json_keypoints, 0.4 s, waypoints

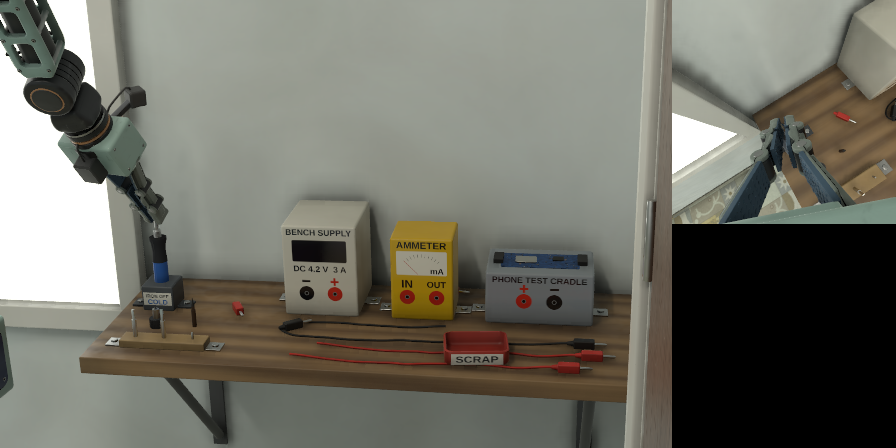R 666 19 155, 58 -14 -81, -22 -97 0, 6. Base. Camera -754 -712 664, 90 28 -33, 29 -96 -4
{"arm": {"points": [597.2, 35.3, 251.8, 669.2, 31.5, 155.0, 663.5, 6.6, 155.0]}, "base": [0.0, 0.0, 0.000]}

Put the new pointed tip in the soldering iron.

{"arm": {"points": [596.4, 34.9, 249.7, 667.2, 28.4, 152.5, 662.7, 8.9, 152.6]}, "base": [-0.1, 0.1, 0.000]}
